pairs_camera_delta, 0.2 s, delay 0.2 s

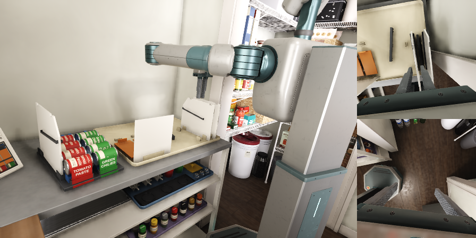R 800 29 1294, -10 95 29, 92 -3 40, 128. L 134 -139 1228, -9 95 29, 74 -13 66, 28. Base. Camera 467, 10 -95 -29

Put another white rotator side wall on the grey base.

R: position x=+0 y=+0 z=+0 rotation rx=+0.1 ry=+0.0 rz=+0.0 | L: position x=-3 y=+32 z=+11 | base forward=+0 left=+0 turn_left=+0.0
